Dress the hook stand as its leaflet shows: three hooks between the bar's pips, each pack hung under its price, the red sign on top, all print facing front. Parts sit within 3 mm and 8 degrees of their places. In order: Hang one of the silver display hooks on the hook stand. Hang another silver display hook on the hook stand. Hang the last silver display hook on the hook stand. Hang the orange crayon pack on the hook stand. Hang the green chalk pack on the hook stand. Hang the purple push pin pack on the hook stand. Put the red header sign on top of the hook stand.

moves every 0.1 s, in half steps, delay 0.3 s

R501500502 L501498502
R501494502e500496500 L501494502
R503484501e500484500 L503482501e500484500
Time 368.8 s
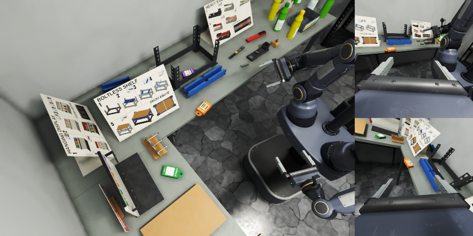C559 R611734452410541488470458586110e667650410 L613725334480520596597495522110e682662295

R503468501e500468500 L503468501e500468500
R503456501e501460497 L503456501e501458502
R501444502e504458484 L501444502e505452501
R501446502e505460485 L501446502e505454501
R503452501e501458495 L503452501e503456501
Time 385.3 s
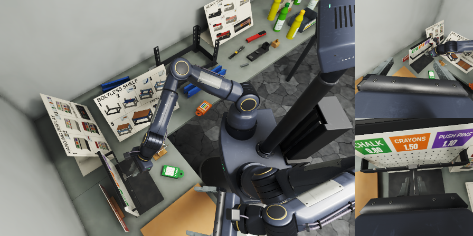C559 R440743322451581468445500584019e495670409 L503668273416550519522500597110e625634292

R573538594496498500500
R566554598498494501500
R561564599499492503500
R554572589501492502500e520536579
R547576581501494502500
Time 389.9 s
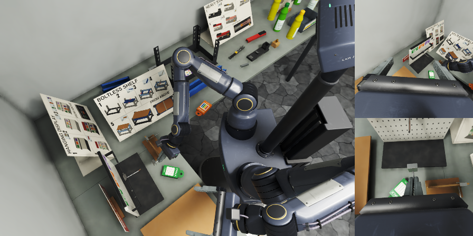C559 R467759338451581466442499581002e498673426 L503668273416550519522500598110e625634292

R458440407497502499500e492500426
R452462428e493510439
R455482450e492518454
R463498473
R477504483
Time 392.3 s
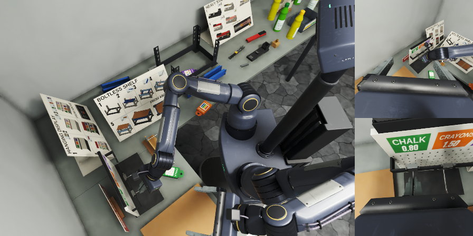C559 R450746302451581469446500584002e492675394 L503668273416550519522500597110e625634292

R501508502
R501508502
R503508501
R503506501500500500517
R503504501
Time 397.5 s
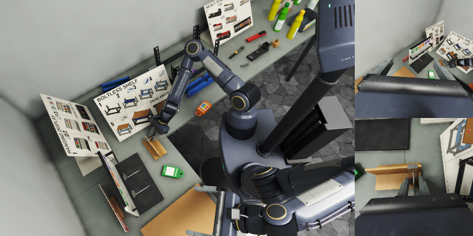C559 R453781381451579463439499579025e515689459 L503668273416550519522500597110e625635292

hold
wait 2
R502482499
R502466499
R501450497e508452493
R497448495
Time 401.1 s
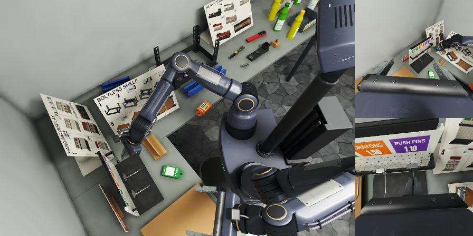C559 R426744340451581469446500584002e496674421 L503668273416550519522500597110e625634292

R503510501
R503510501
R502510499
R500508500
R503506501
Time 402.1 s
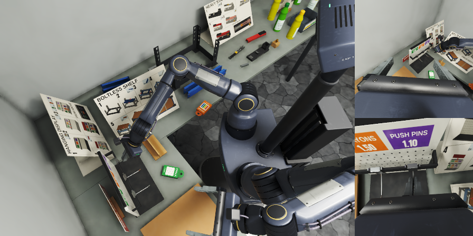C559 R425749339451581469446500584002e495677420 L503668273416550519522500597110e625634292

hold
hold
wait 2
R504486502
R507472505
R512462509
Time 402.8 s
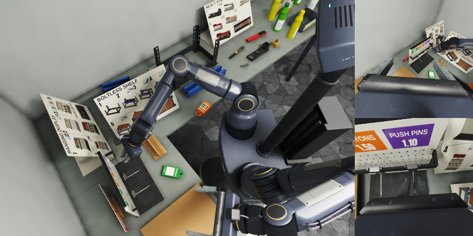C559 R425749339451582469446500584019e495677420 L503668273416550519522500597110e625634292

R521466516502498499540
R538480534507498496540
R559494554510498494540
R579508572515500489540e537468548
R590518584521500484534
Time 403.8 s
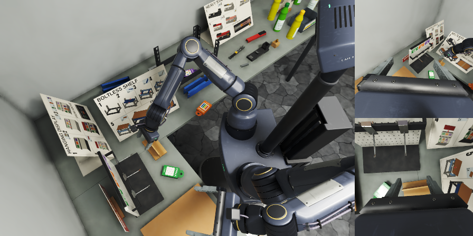C559 R450746362463591484444492583067e507664433 L503668273416550519522500597110e625635292

R594528582536502463500e500498500
R594528582534500459500e496508505
R596528583532496456500e494512506
R595528581530492455500e494516510
R595528581525490456500
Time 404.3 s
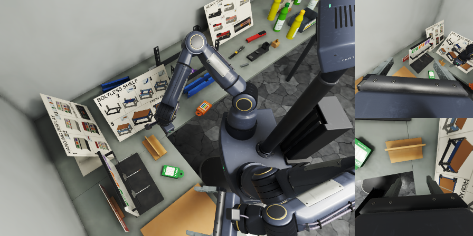C559 R475754384491598516442481580067e512658434 L503668273416550519522500597110e625634292

R595530581521490456500
R596530583520490459500
R596532586518490464500
R596534586516492468500
R591538582515494473500e502532531
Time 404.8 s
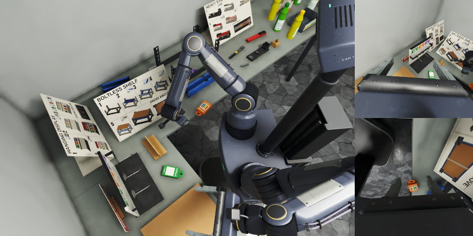C559 R500762405526589539430490571067e511662438 L503668273416550519522500597110e625634292

R582538575513496479500e501536534
R567536561510498485500
R548532544508500491500
R531528526
R515520514
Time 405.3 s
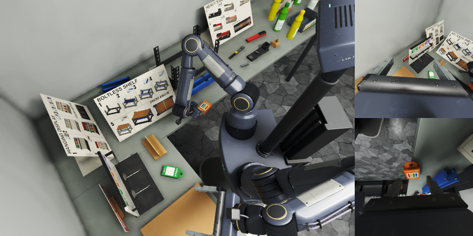C559 R523771426544574551425499566067e511669445 L503668273416550519522500597110e625634292

R506512506
R504506502500500500500
hold
hold
hold
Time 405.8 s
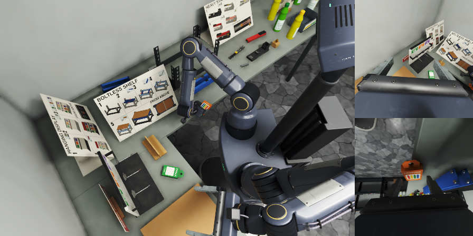C559 R529777431546571553425500566067e511674448 L503668273416550519522500597110e625634292

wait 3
R501504497
R502510496
R503518498
R504524500499500498500
R504524502
R504518502
R503508501
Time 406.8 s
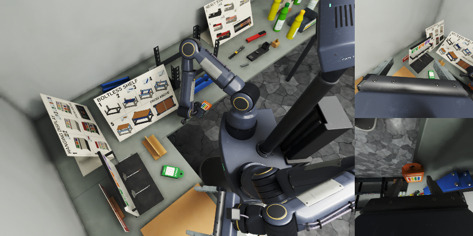C559 R529779430547571553425500566067e509677447 L503668273416550519522500597110e625634292

hold
hold
R500500500501500502485
hold
R503500501500500500500
hold
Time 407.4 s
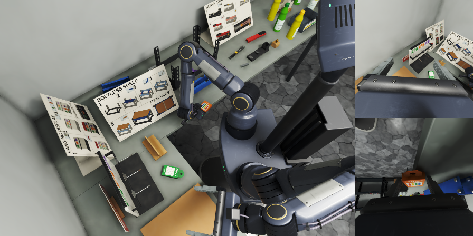C559 R529783431547571553425501566067e508680448 L503668273416550519522500597110e625634292

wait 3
R502500499500500500496
hold
hold
R502484499
R500470496
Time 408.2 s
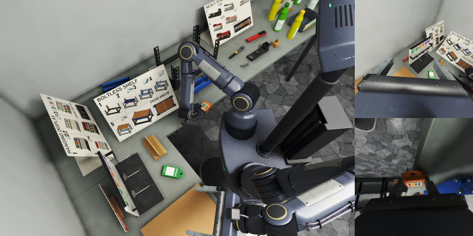C559 R529783431547571553425500566055e508680448 L503668273416550519522500597110e625634292

R492466482499500505500
R481470463496502509500e503476489
R462466434493502516500e496476477
R448462410491502521500e488472463
R439456394488500532500e491460457
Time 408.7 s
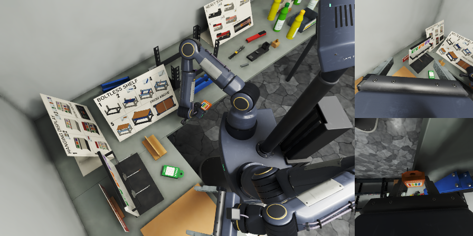C559 R528778428545572552425499566055e509676447 L503668273416550519522500597110e625634292

R436452394484498539500e500452461
R438452400479496544500e512448468
R439452406477494548500e518448476
R438454409472494551500
R439456410468494548500
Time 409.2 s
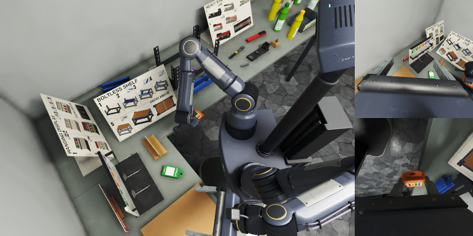C559 R513767404524587544427486567055e508667438 L503668273416550519522500597110e625634292

R439458410463496544500
R437458407459498542500
R434458402455502535500e510492506
R430462399453506531500e497508506
R424468396453508527500e481520499
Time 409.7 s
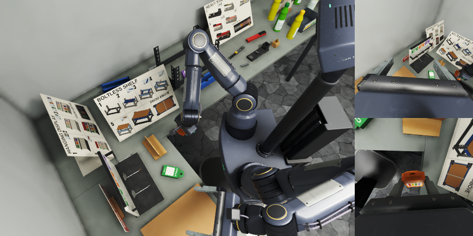C559 R496756380482597518433474570055e513655433 L503668273416550519522500597110e625634292

R423476394454508524500e469530490
R420488396457508522500e454546480
R418504402463506524500e444562475
R414522407467504523500e437580467
R419536415473502520500e439590466
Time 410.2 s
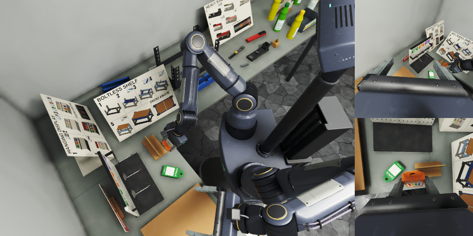C559 R477748354457589482443489581055e511657433 L503668273416550519522500597110e625634292

R430540434479502516500
R446536455486500512500
R463526473493500508500
R476516486
R487508494
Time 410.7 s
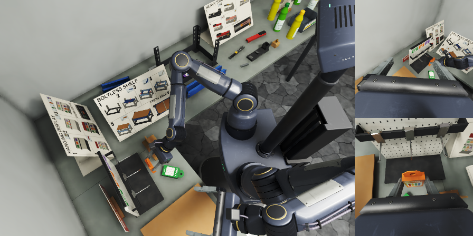C559 R456755332443573464446499584055e497676425 L503668273416550519522500597110e625634292

R494504497
hold
hold
hold
hold
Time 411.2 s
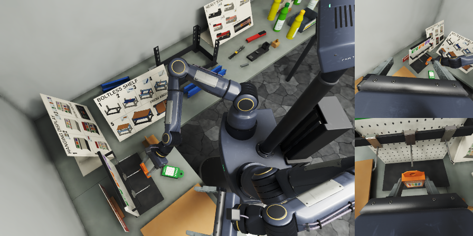C559 R451758329441571462446499584055e493682421 L503668273416550519522500597110e625634292

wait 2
R497496499498500501500
R492496493497500502500
R484498488
R478502485
R477504483
R474504483
R474502483
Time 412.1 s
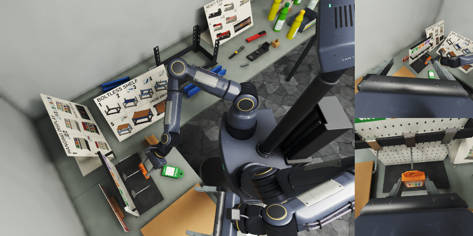C559 R449758328440570461446500584055e493683421 L503668273416550519522500597110e625634292

R475502484
R481502488
R487502489
hold
R497498499501500502516
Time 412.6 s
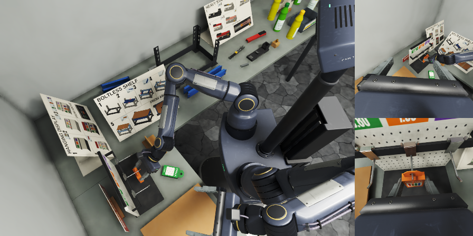C559 R442759323440570462446500584055e491685415 L503668273416550519522500597110e625634292

hold
hold
hold
hold
hold
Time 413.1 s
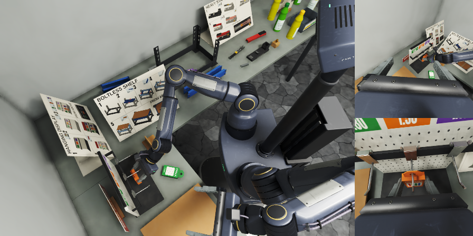C559 R440759322440570462446499584055e491685413 L503668273416550519522500597110e625634292

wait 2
R510488506
R520474511
R527466519503496501500
R534472522509494504497
R543496526520486507500
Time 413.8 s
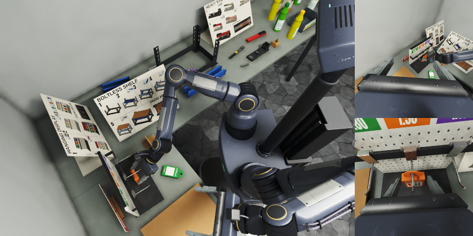C559 R440759322440570462446499584071e491685414 L503669273416550519522500597110e625634292

R552522526531478510500e505482497
R557534523538470510500
R562538520542464508500
R559528514542458506500
R552520510541458504500
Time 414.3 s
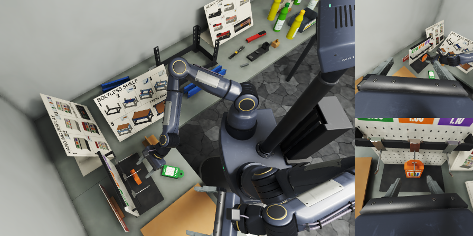C559 R449756328440572465438486577068e494677417 L503668273416550519522500597110e625634292

R545512506541456507500
R540508505541456507500
R534506503542456508500
R530504504540458509500e510476462
R528502505541458511500e510480462
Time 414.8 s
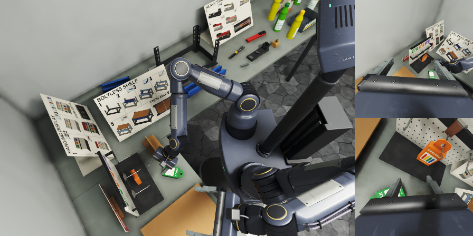C559 R463763331447581474418459540068e496669409 L503668273416550519522500597110e625634292

R526502506544458512500e510480457
R524502502544458512500
R524502502543458510500
R525502504543458510500
R525500504543458510500
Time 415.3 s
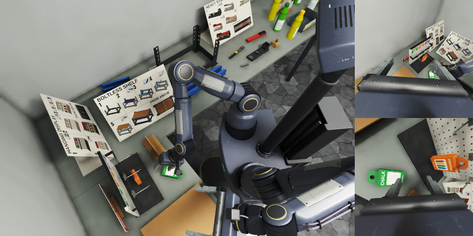C559 R471764332448584485417446488068e498662398 L503668273416550519522500597110e625634292

R525502504545458511500
R526504501546460508500
R529508502545460506500
R529512502544460505500
R531520501543460503500
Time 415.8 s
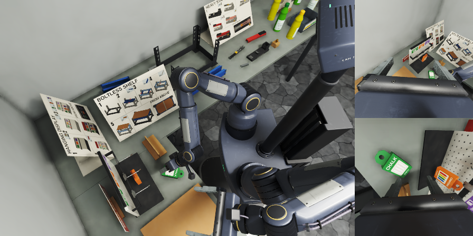C559 R476765332445583496433453443068e502658385 L503668273416550519522500597110e625634292

R529528502542462501500
R523532500536466498500e500526456
R514534501527474498500
R507528500515484498500
R504522502509492499500
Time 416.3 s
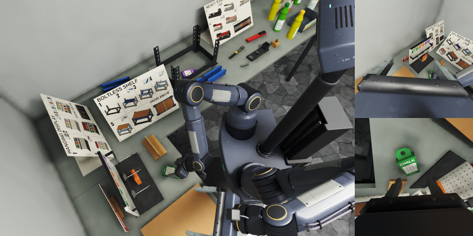C559 R484770332440580509466485407068e505660371 L503668273416550519522500597110e625634292

R501512502
R501506502
R501502502
hold
hold
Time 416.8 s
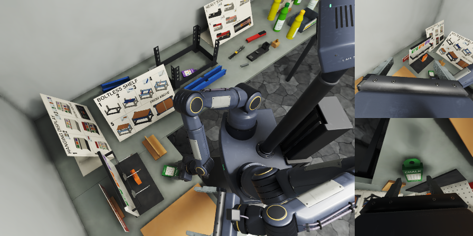C559 R486776332440579513479500402068e504665365 L503669273416550519522500597110e625634292

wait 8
R500504504500498500500
R500512504
R500522504
R497526502
R497524502
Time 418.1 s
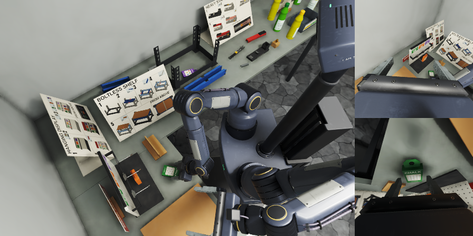C559 R486777332440579512479499402068e504666365 L503668273416550519522500597110e625634292

R499518503500500500485
R501510502
R501506502
hold
hold
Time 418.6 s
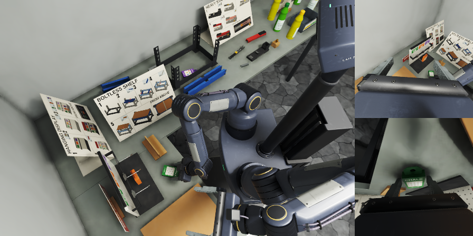C559 R485783333440579512479500402068e502670363 L503669273416550519522500597110e625634292

R501500502500500500496
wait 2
R501486502
R501472502498502501500
R499464498492508502500
R498462497481516504500
R494462494470526504500
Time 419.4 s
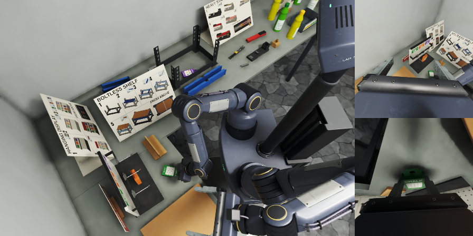C559 R485783333440579513479500402055e502670363 L503669273416550519522500597110e625634292

R490460490464534505500
R487462489460540502500e493486541
R489468488457542502500
R490474490456542500500
R490476490455542498500
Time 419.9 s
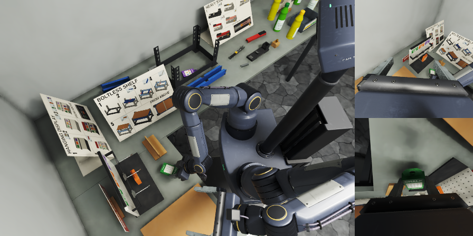C559 R483774331439579508463481409055e503663369 L503668273416550519522500597110e625634292

R490478490457542497500
R490480490459540496500
R491482489459540496500
R491482489456540495500
R492484491457540497500e486510536
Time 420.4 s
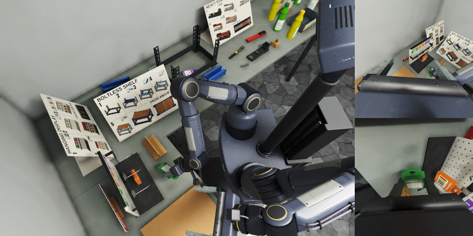C559 R480767328441581500433451444055e501661379 L503668273416550519522500597110e625634292

R490482490457540497500
R490484490457540497500
R490482487455538498500
R490484487454536496500
R489484488454534496500
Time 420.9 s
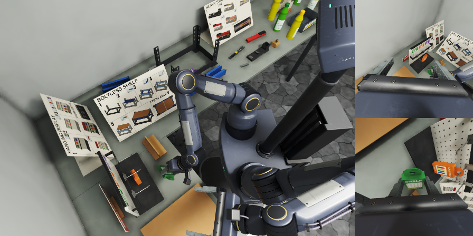C559 R477763325442581489419441493055e499663388 L503668273416550519522500597110e625634292

R488484486452534497500
R486484483451534498500
R485484481450532497500
R483486478450530494500e480548533
R481492474450528489500
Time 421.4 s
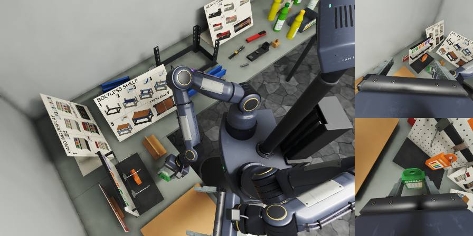C559 R474759321438575476424451543055e496667395 L503668273416550519522500597110e625634292

R474496471452528488500
R474500471459522489500
R479504475470516492500
R481504483479510496500
R486504487489506497500
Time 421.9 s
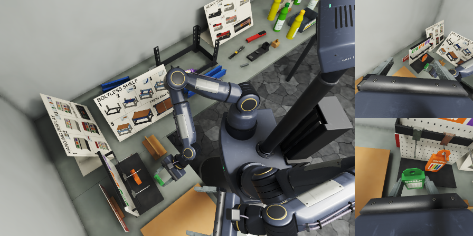C559 R468756315434566463439483578055e491679403 L503668273416550519522500597110e625634292

R492502493
hold
R500498500498500501500
hold
hold
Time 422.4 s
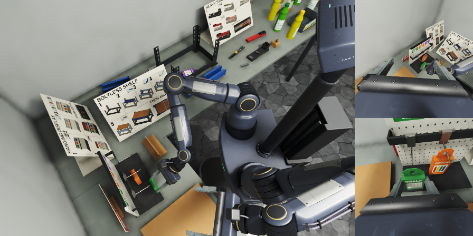C559 R463758310434562458446499584055e489687404 L503668273416550519522500597110e625634292

hold
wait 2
R497498499
R491498496
R485500490
R479502484
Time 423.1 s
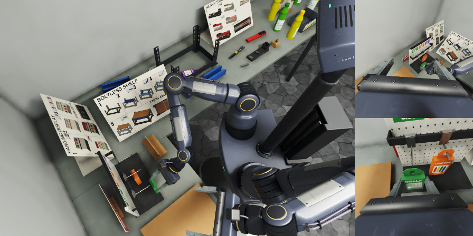C559 R463758310434562458446500584055e489687404 L503668273416550519522500597110e625634292

R474502483
R474504483
R475504484
R477502483
R480500486
